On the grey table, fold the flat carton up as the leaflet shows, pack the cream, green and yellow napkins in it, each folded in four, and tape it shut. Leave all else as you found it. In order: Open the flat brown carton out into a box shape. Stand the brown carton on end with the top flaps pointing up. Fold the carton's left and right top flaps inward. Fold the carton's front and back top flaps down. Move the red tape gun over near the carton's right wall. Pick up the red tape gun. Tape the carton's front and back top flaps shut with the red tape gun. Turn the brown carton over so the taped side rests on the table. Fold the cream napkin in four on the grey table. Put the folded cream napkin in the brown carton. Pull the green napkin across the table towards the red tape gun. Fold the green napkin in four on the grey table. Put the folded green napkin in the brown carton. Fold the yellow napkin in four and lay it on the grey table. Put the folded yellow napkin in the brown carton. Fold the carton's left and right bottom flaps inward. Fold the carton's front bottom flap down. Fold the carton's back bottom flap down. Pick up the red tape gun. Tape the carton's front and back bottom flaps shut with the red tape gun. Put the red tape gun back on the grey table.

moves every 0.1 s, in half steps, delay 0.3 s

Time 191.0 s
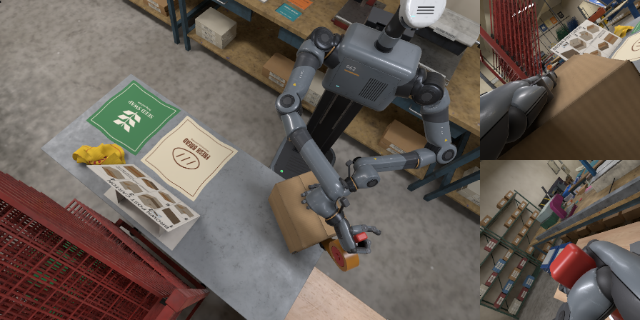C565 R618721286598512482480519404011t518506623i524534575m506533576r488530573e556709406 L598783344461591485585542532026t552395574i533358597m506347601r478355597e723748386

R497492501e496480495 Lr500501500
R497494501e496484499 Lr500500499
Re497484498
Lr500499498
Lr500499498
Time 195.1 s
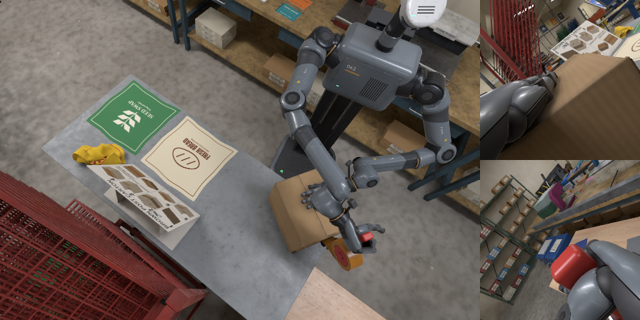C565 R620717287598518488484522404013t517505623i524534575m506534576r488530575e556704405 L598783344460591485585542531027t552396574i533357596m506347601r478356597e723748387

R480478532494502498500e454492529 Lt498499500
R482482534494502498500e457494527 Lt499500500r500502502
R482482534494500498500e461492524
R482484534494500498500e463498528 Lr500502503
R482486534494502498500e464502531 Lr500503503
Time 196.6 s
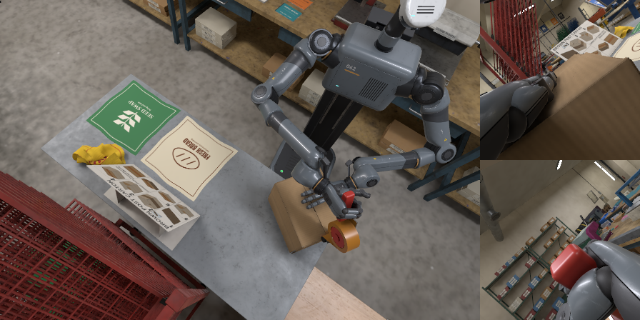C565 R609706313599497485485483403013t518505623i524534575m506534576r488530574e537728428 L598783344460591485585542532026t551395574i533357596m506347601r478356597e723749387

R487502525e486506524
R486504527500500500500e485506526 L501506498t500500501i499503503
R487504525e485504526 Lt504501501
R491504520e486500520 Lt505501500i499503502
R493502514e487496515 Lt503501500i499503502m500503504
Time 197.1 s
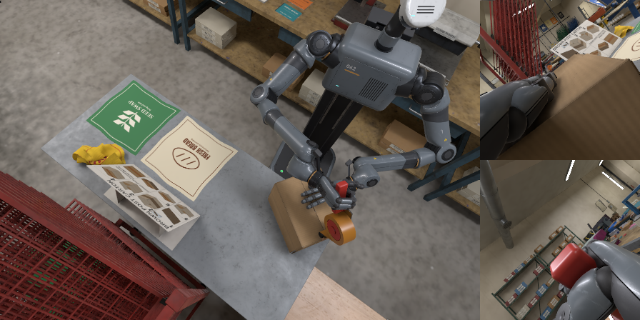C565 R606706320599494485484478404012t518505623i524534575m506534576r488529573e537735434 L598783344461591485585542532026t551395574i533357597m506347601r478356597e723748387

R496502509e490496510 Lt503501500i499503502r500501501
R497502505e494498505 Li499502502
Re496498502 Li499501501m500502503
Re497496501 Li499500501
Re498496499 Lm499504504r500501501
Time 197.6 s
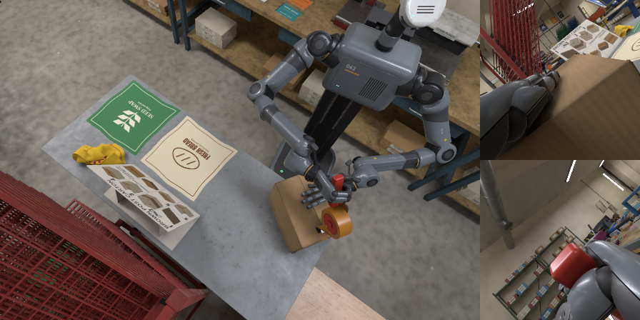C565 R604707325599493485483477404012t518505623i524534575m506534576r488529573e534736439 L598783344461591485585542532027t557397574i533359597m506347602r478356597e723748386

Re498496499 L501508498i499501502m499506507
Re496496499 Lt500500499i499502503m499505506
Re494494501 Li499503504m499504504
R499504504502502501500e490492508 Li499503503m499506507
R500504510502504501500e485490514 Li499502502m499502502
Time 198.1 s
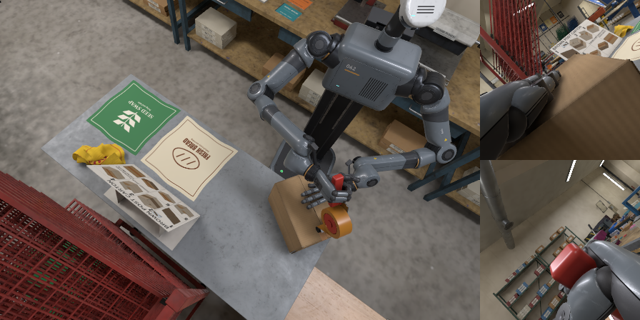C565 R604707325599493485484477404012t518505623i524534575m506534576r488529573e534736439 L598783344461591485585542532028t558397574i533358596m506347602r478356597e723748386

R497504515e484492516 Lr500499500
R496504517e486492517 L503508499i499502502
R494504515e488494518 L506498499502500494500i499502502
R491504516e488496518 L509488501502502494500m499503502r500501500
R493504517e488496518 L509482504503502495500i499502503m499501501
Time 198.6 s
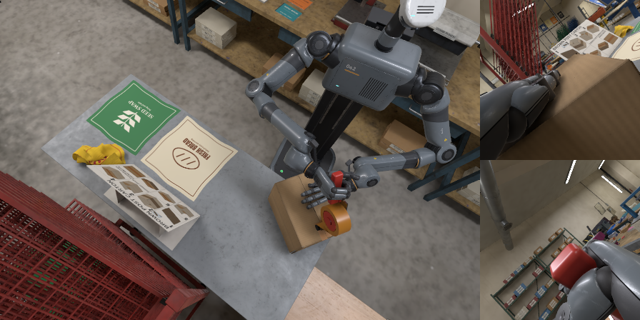C565 R604707328598494483482477404012t518505623i524534575m506534576r488529573e532735441 L598783344461591485585542532028t558397573i533358597m506347601r478355597e723748386

R493504517503500499500e488494518 L511478505503502495500i500500501m499501501
R493502517e489494516 L523482506502502494500i500498498m500499499r500501500
R493502517e490494515 L536490508m500499499r500501500
R494504515e490494515 L551492511502500494500r500497496
R494504515e490494515 L560492512503500492500m500499499
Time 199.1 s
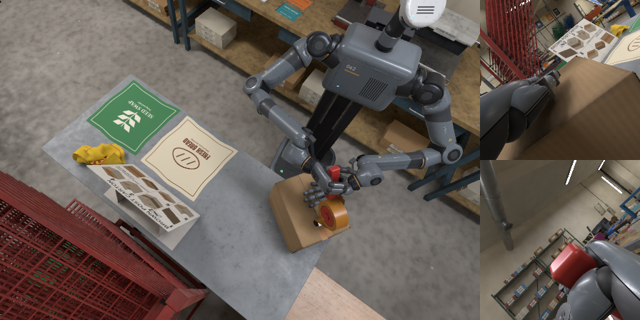C565 R602707333598493483482477405012t518505623i524534575m506534576r488529574e529735447 L602779345465593487588537531027t558397573i533359598m506349603r479359601e726743383

R494502515e490494515 L563492512504500491500
R494502515e491494516 L561492510503500492500
R491504516e490492518 L551492511503500492500
R490504518e489494519 L542496510
R491502520e490494522 L524506504502500497500
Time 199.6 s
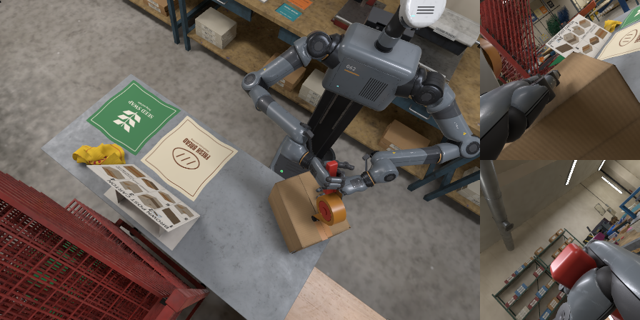C565 R601707337598493483482477405012t518505623i524534575m506534576r488529574e528736451 L618777349471595489590531532028t558397573i533358597m506347602r479359601e739730387

R491502523e489494524 L509514501
R489502526e490494529 L501518498
R486504531e489496534 L500518500
R485502536e491496538 L502514501r500497496
R486502539e492498540 L502512501r500497496
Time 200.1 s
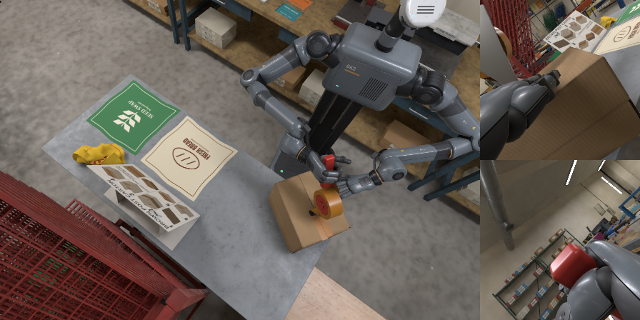C565 R598707343598493483481477405012t518505623i524534575m506534576r488529574e526736457 L624779350474596491590528532028t558397573i533358597m506347602r478359601e743726389

R484502540e492498543
R483502542e493498546 Lr500502501
R485502543e496498548 L500506500r500499497
R484502545e499498550 Lm500502502r500498496
R484502545e502500550 Lr500498496
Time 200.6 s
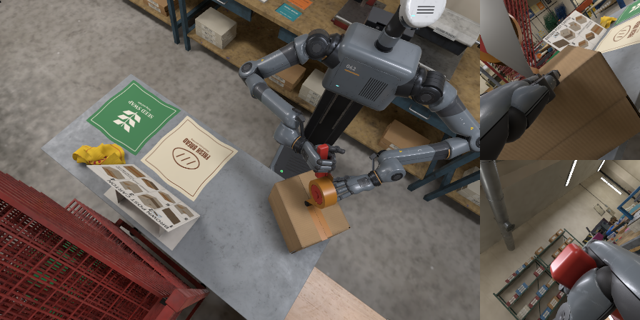C565 R595707354598493482481477405012t518505623i524534575m506534576r488529574e525737468 L624780350472596490590529532029t558397573i533357596m506346600r478356598e743727390

R483502542e503502548 Lr500499496
R483502542e506502548 Lm500503503
R483502542e506500548 Lr500501498
R486502539e507498543 Lm500503504r500500499
R487502533e508500537 Lr500501503
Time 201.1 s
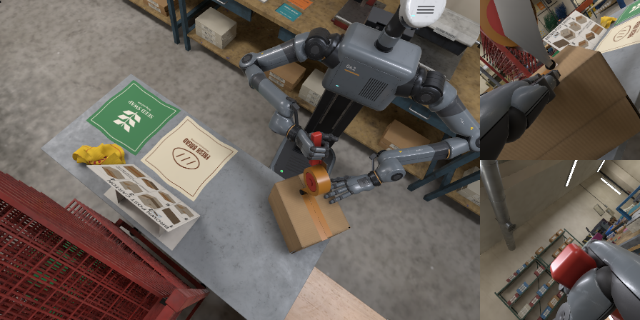C565 R590707365598493482481477405012t518505623i524534575m506534576r488529574e526738481 L624780350472596490590529532029t558397573i533357596m506346599r478355596e743727390

R490502529e509500533
R490502525e507498529 Lm500504505r500502504
R492502519e504496522 Li500501501r500500501
R492502512e501496516 Lm500504505
Re500496507 Li500501501m500504504
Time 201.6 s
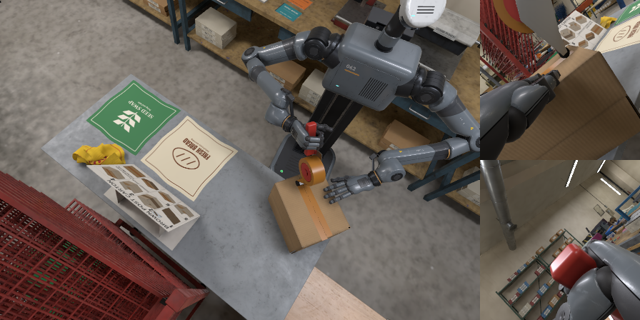C565 R587707374598493483482477405012t518505623i524534575m506534576r488529574e529739491 L624780350472596490590529532029t558397573i533357596m506346600r478356597e743727390

R497500501e498494503 Lm500505505r500500499
Re496494502 Lr500501500
Re496494502 Lr500500499
Re496494502 Lr500500501
Re496494502
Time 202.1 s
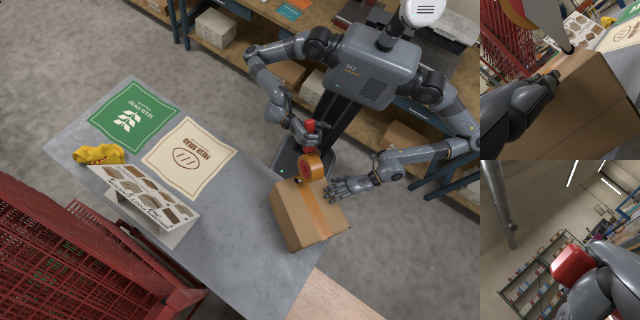C565 R587707376598493483482477404012t518505623i524534575m506534576r488529574e530739493 L624780350472596490590529532028t558397573i533357596m506346600r478356597e743727390

R499502502e499496504
R494504513498500499500e510508517 Lm500505506r500501500
R489506526495500497500e526520530 L502508501
R486508534492500497500e534526535 L502508501r500501501
R485510536492500497500e541528536 L502510501r500500501
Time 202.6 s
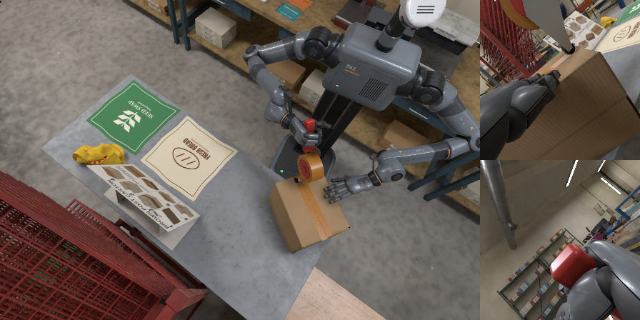C565 R586707377598493483482476405012t518505623i524534575m506534576r488529574e531740494 L624780350472596490590529532028t558397573i533357596m506346600r478355597e743727390

R485510536492500497500e542526534 L501510498
R486510534492500497500e542524531 L501512498r500500499
R487510533491500496500e543526525 Li500501502r500503503
R487512530487500494500e548530519 Lm500506507r500504504
R486512527485500494500e550530512 L502512501r500500499
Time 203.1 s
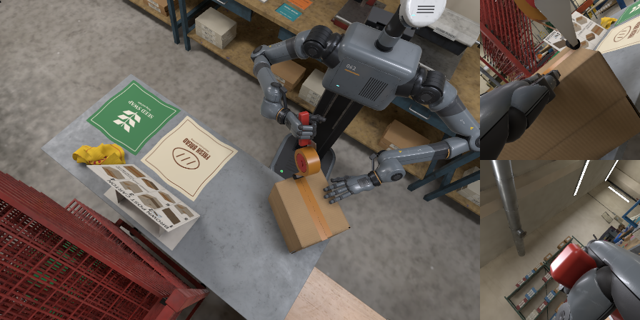C565 R583709386598489483481469407012t518505623i524534575m506534576r488529574e540747501 L624781350472595490590530532029t558397573i533357596m506346600r478355597e743727390

R489512524485498494500e549528507 Li500499500m500506506
R489512524485498494500e545524505 Li500500501m500505505r500499498
R490514522483500496500e541520504 Lr500500498
R490516522486500495500e538518504 Lm500507507r500500498
R491516520486500495500e535516502 Li500500499r500500497
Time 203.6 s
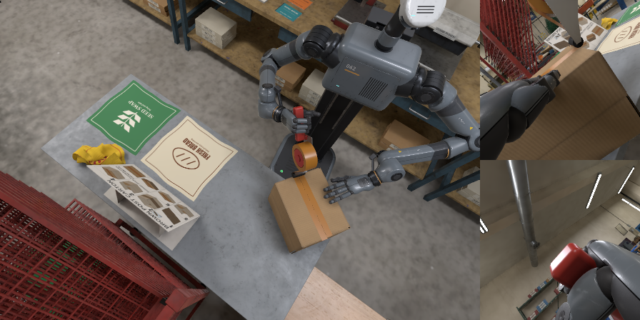C565 R580712394597481486479457412012t519506623i524534575m506533576r488529573e553755506 L624781350471595489590531532029t558397573i533357596m506346601r478356598e743728391

R493516514488500496500e534516497 Li500500501
R494516508489498498500e533516491 Li500502502m500507508r500502499
R497520505e531516490 Lm500508508r500500498
R497524501 Lm500508509r500499500
R497526501498500499500 Lr500500502
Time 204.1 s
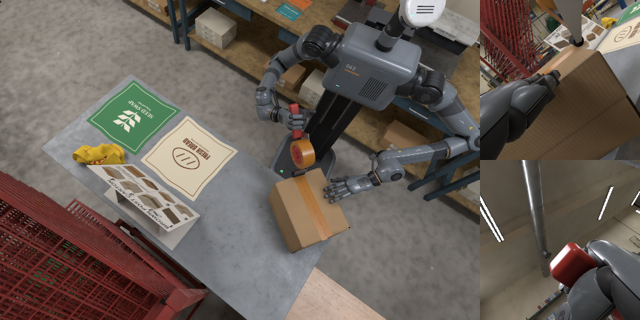C565 R578715400596475488476448418012t519506623i524534575m506533575r488529573e564760507 L624781350471595489590531532029t558397573i533356595m506346600r478356595e743728390

R497526501 Li500502503m500509509
R497528501 Lr500502503
R498530496 Lm500509509r500499500
R499532494r500499494 Li500501501m500509510r500499500
R499530494 L501512498i500501501m500509510r500500501
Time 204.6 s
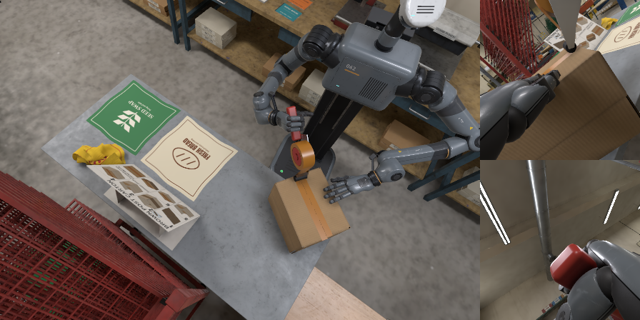C565 R578721401596473490476443421013t518505623i524534575m506534576r488530575e571763505 L624781350471595489590531532028t558397573i533357596m506347600r478356596e743728390

R496528495 Lr500501501
R496524495
R497518493
hold
Li500501500
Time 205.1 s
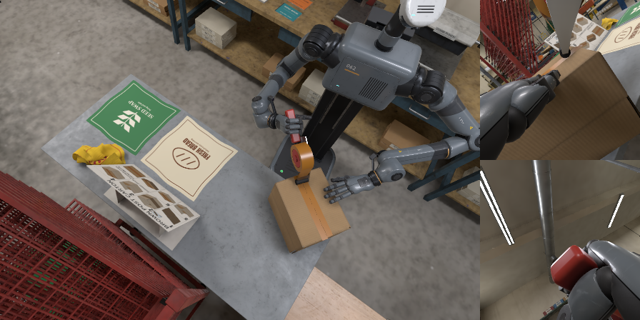C565 R578726402596474490476439424015t516503622i524534575m506534577r488531576e573764503 L624781350471595489589531532028t558397573i533357597m506347601r478356597e743728391

hold
R497510493 Li500501501
R499502487522498500500 Li500502502
R502492482525498503500 Li500501501
R504484476528498502500 Li500501501m500509509
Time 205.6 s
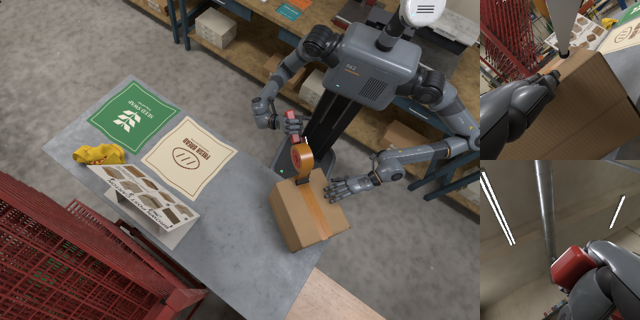C565 R578726402596473491476439425015t516503622i524534575m506534577r488531576e573764503 L624781350471595489589531532028t558397573i533358596m506347601r478356597e743728391

R504476473529498503500
R504472473529498503500
R505470475528498505500
R507470476525500505500 Li500502502
R507468476524500504500
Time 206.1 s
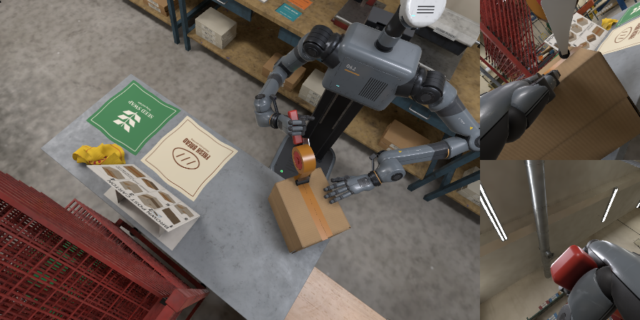C565 R580720396597477488478447418015t517503622i524534575m506534576r488531576e567763503 L624781350471595489590531532028t558397573i533358596m506347601r478356597e743728391

R505472479519500504500 Li500502503
R502478482515500503500
R502488489 Li500501502
R501496496t500501500 Li500501501
Rr500500496
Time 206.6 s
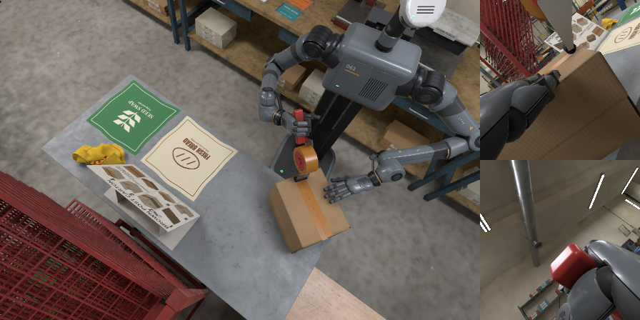C565 R581713391597482486480458412013t518505623i524534575m506534576r488529574e556759502 L624781350471595489590531532028t558397573i533358597m506347601r478356597e743728391

Li499500500
Li500501501
R497502505
R494502513
R491502520500500500500e512496521
R491504523498500499500e517498521
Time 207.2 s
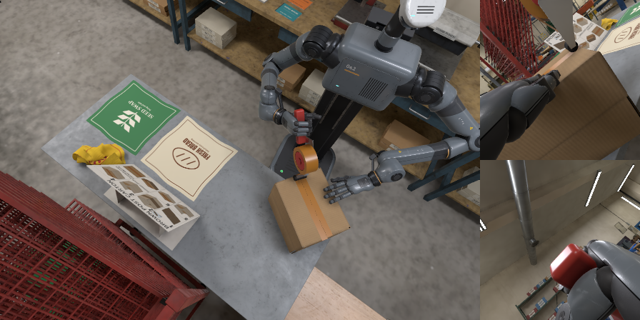C565 R581712390597483486480459411012t518505623i524534575m506533576r488529573e555758502 L624781350471595489590531532028t558397573i533357597m506347601r478356597e743728390

R490506525493500495500e522502518
R489506526492500494500e526506515 Li500500501
R490506525492500497500e526506511
R492508522493500500500e524506507
R494512515493500500500e519504504 Li499502502
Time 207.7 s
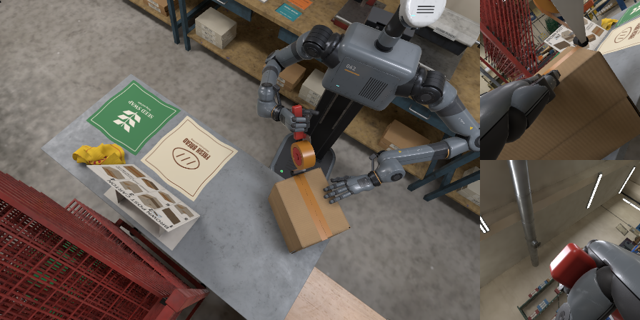C565 R579713397597480486478457412012t518506623i524535576m506533575r488528572e561758508 L624781350471595489590531532028t558397573i533357597m506347601r478356597e743728391

R497516508493498500500 Li499503503
R499520502494498498500 Li499502502
R501522498496500499500 Li500500499
R501520498493500500500
R499516497492500502500
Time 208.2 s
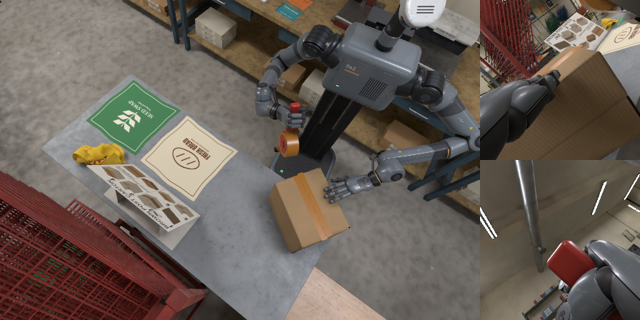C565 R577717401596477487477453415012t519506623i524535576m506533574r488529571e567760509 L624781350471595489590531532028t558397573i533358597m506347601r478356597e743728390

R499510497492500502500 Li500501501
R501506498 Li500500501
R500502500 Lm500510510
Li500501501
hold
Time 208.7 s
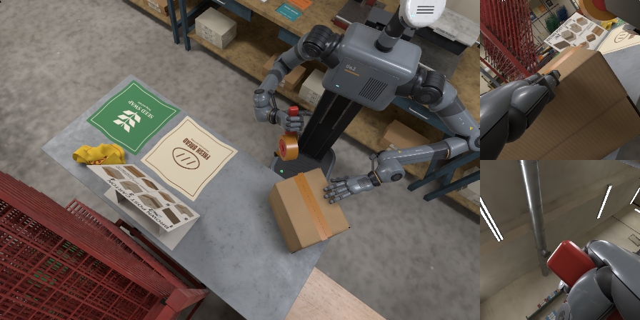C565 R577721401596475488477448418012t518506623i524535576m506533574r488529571e570762507 L624781350471595489590531532028t558397573i533357596m506347601r478355597e743728390

hold
R492496490497504501500 L507502505
R481492478496510499500 L512492511503504492500i500502502
R471488468497518498500 L514484519503506495500i500500501
R465486463497522498500 L517478524503506495500i500499500
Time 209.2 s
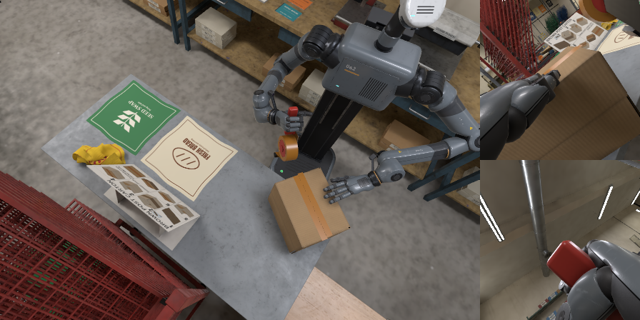C565 R577721401596475488476448418012t518506623i524535576m506533574r488529571e570762506 L624781350471595489590531532028t558397573i533357596m506347601r478355597e744727391

R462486464497524498500 L521480529502508497500i500499499m500506505
R461484466495524497500 L523484530499508497500m500505504
R459484464495524497500 L527494535501508498500m500493493
R459484464495522497500e494506477 L530504540500510500500m500490491
R458484466497522498500 L532512542500510500500m500491491e517452514
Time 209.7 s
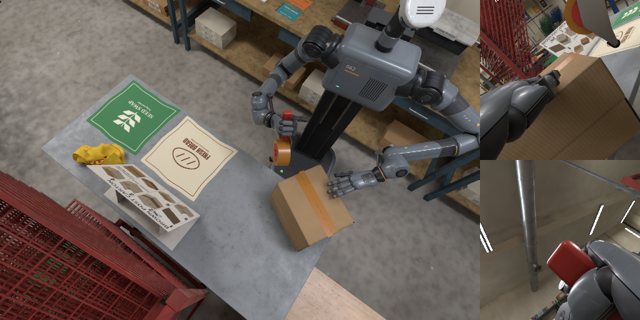C565 R568718391592471472461447425012t518506623i524535576m506533574r488529571e571765500 L628776356473596492592528527023t558397573i533357597m506357611r478356597e748716391

R456484469498524496500 L531516543500510500500m500496496e509448504
R454484471498524496500 L525520537501512498500e508462503
R457486470498524496500 L518528527501512498500e500490500
R458484473496522495500 L507540517500510500500e497516498
R459486474496520495500 L500552514502508501500e493534495
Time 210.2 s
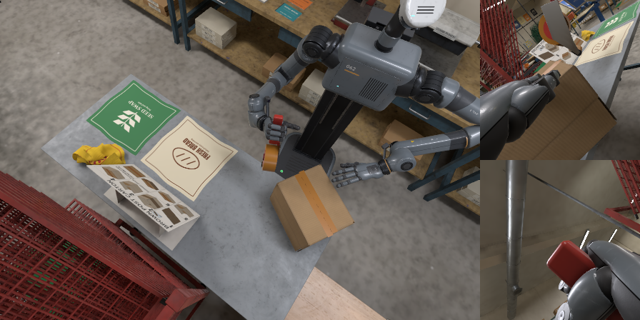C565 R556714381582466455443447437012t518506623i524535576m506533574r488529571e569767493 L636778367473596494594528519028t558397573i533357596m506347602r478356597e752705394

R460484477498520496500 L495556514502508501500e492540494
R460486477498520496500 L494558513500508500500e487544494
R457486478499522494500 L492550512500506500500e487540494
R454486478499522494500 L490538508500504500500
R452484479497524493500 L487530501
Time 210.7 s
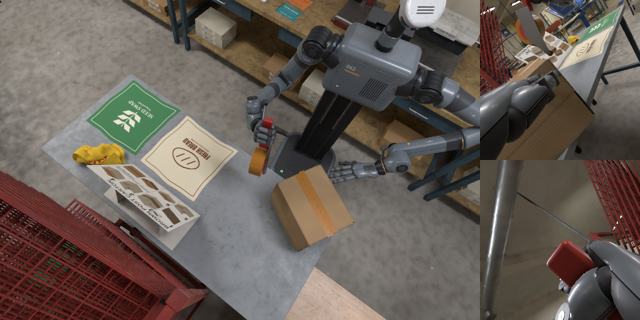C565 R543710374570461440430449450012t518506623i524535576m506533574r488529571e569768486 L637791371472596497595528510028t558397573i533357596m506347602r478356597e750713393

R449484479497524493500 L485524497
R450486480498524492500 L483516496
R450488480500524493500 L481510499500498500500
R449488482500524493500 L470504508500494500500
R450486485500524490500 L460500519500490500500
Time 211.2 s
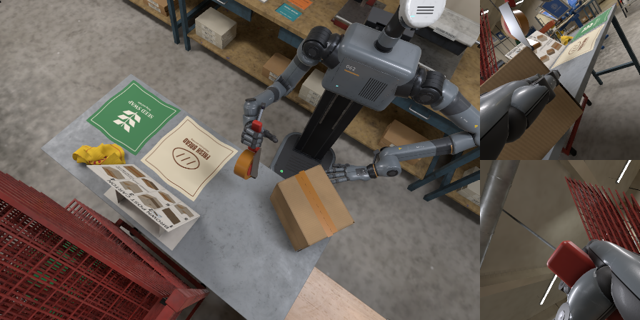C565 R529707367554456428418454467012t518506623i524535576m506533574r488529571e569769479 L633800372472596498596528508028t558397573i533357596m506347602r478356597e747722392

R449488486500524490500 L453498526500488500500
R450490488500522490500 L449498528500488500500
R449490486501524488500 L446500529500488500500
R449490486501524488500 L446500526500488500500
R447494488502524489500 L448500522500488500500
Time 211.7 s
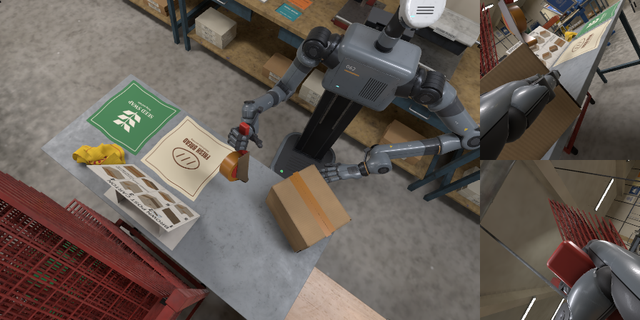C565 R515704362532452418409462486012t518506623i524535576m506533574r488529571e568768471 L623801376473596496595528515028t558397573i533357596m506347602r478356597e742738399

R448494491502524487500 L446498521497488501500
R451496490502524487500 L445498520497488501500
R452498491503524485500 L444500517500488500500
R454498493503524485500e477490487 L444500515500488500500
R454500493503522485500e480490484 L442500514500488500500
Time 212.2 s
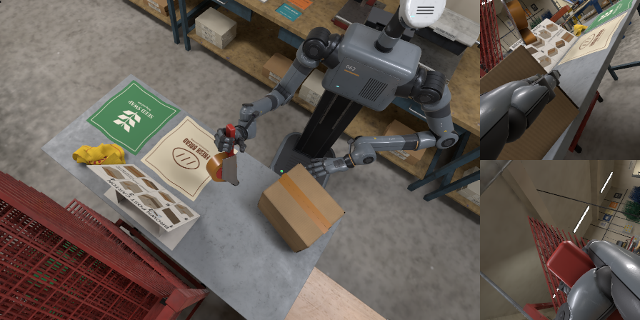C565 R501702359511451414404471504012t518506623i524535576m506533574r488529571e565767466 L610801381473596493593528525028t558397573i533357596m506347602r478356597e732752407

R456502494506522485500e485490480 L442498514500486500500
R457504495505522482500e487490476 L442498511499486502500
R462504496505522482500e491490474 L441500508499488502500
R465506495505520482500e492490473 L441500505500488500500
R465508495505520482500e483488479 L440498502500486500500
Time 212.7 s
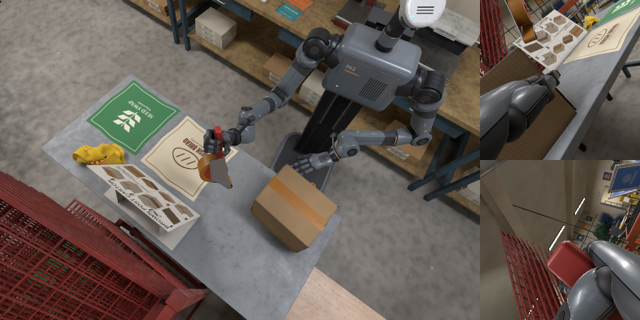C565 R485703356483455413405486526012t518506623i524535576m506533574r488529571e561764459 L592801385475596489589527538028t558397573i533357596m506347602r478356597e712766418

R467512494508520481500e476486486 L441498501499486502500e434514511
R471510497506518480500 L440500500499488502500e440508485
R473512496506518480500 L441500498500488500500e441502462
R479512495508518478500 L441500494500486500500e441496452
R483514493508516478500 L444498490500486500500e442492450
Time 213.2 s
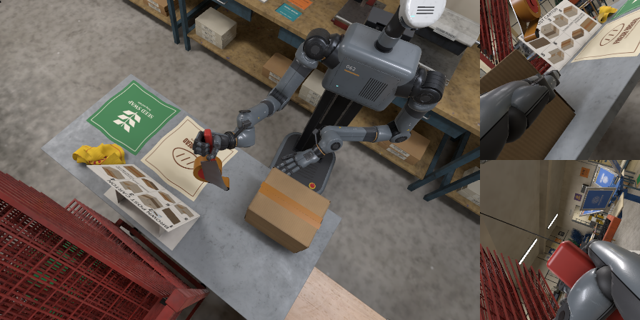C565 R475706355460464416410500544012t518506623i524535575m506533574r488529571e557761453 L576801386476596486583528548028t558397573i533357596m506347602r478356597e694771420

R486512495508512481500e494488477 L452498491500490500500e451490454
R489510498506510485500e486488485 L463498494499492502500e462490464
R494506498505508489500e483490493 L473500496499494502500e470494480
R498502499503506492500 L482500498500496500500
Re492494497 L492500497
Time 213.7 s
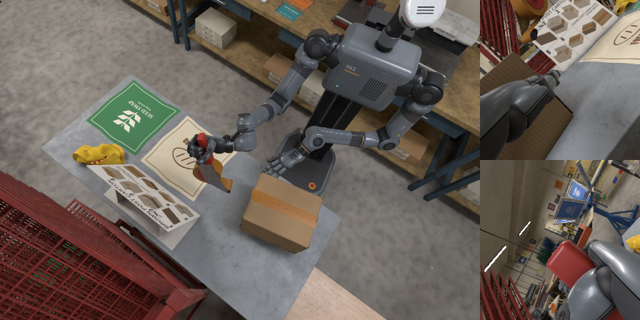C565 R468711354443477421418511556012t518506623i524535575m506533574r488529571e557758447 L561801383478596483577527557028t558397573i533357596m506347602r478356597e680769408

R502498501501500496500 L498498499
R502498501
hold
hold
R503498499502500497500
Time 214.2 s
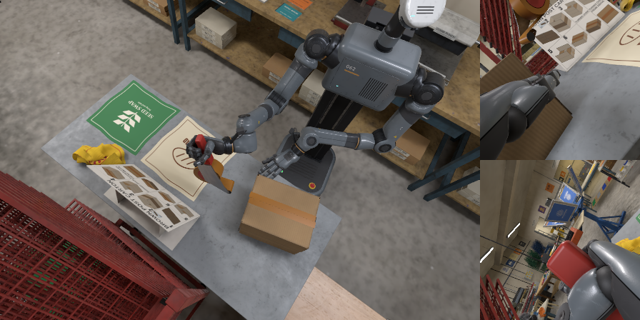C565 R468712354439481423421514559012t518506623i524535575m506533574r488529571e555757446 L558801383478596483576528559028t558397573i533357596m506347602r478356597e677768407

hold
R502496501 L503500499
hold
hold
hold
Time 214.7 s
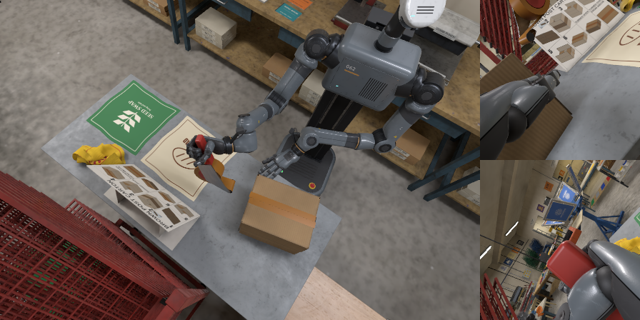C565 R468712354439483423421514559012t518506623i524535575m506533574r488529571e555757446 L558801383478596483576528559028t558397573i533357596m506347602r478356597e677768407

R502498497501502498500 L512494504500498500500
R503500495 L527486507
R507502493504502498500 L542478507500498500500
R510502492506504499500 L551474506500498500500
R508502491506504499500 L553468505500496500500
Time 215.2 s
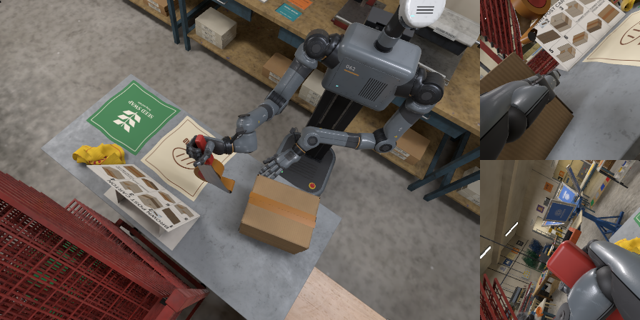C565 R468713353438483423421514560012t518506623i524535575m506533574r488529571e555757445 L560800383479596483575528560028t558397573i533357596m506347602r478356597e679769408

R507504490505504496500 L550466501
R508506488505504496500 L545464492500498500500
R508506488507504497500 L540460484500498500500
R508504488506502499500 L534454479499498502500e523496484
R510502490506502499500 L529452479
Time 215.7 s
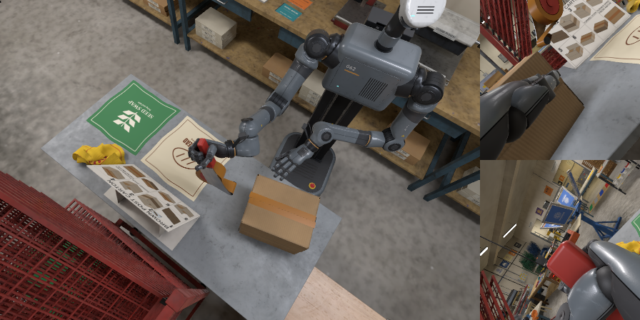C565 R469714351436486424423512563012t518506623i524535575m506533574r488529571e556757444 L572792384479596482574528562028t558397573i533357596m506347602r478356597e689769410

R508504491506504499500e495496497 L526450477497500501500
R506504492505504496500e489492498 L524452475
R507504490505504496500 L528458470499500502500
R508502488507502497500 L529468464498500503500
R510502490506502499500 L523484453
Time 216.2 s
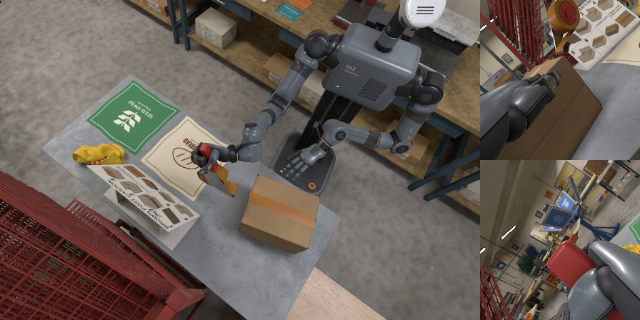C565 R471716348434490426425509566012t518506623i524535575m506533574r488529571e555755441 L581778377478595481573530562028t558397573i533357596m506347602r478356597e696768406

R507502493506502499500e491494499 L511496445499500502500
R503502495504502498500e488492499 L501500442499500502500
R499502497 L495502441
R501502496502502497500 L492502441499500502500
R503500495504502498500 L492500441498500503500
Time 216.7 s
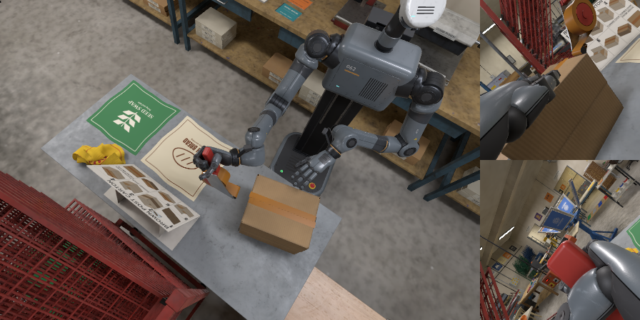C565 R473717345432493427427506568012t518506623i524535575m506533574r488529571e554754440 L586774364476595480572532561028t558397573i533357596m506347602r478356597e700765401

R506498495 L492500441
R506500495503502499500 L491502443
R510504492504502498500 L489506446499498502500e490488472
R520508489506502499500 L490512452496498502500
R535514485504502501500e507502497 L493528468496500502500
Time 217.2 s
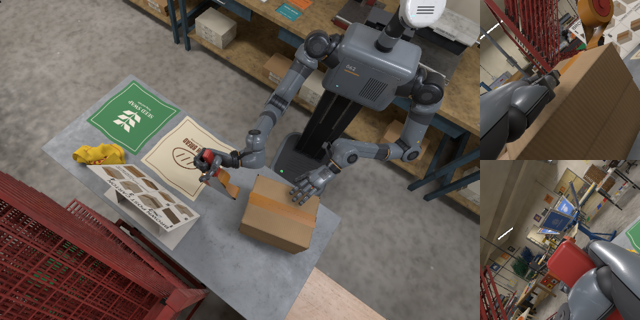C565 R473718344431494428428505569012t518506623i524535575m506533574r488529571e554753439 L583775349475594479572533561028t558397573i533357596m506347602r478356597e698763395

R549518482e498502503 L495540482498500503500
R556516483502500501500e502502501 L499536494
R556510483503500499500e513502495 L500526500499500502500
R549504485503502492500e510498490 L502518501
R540500488502504487500e499492487
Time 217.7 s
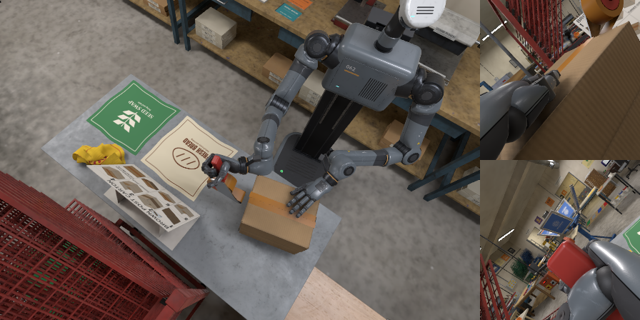C565 R483723340430495429428501570012t518506623i524535575m506533574r488529571e555754438 L581782340473593477571536561029t558397573i533356595m506346600r478356597e696762392

R528498490502504482500e499490484 L500510500i500503504
R523498494502504480500e500488483 Lm500503504r500502502
R523498494500504478500e495486482 Li499504505m500504504
R523498494500506478500e498486482 Lr500502502
R523498494500506478500e499484480 Lm500504505r500502502
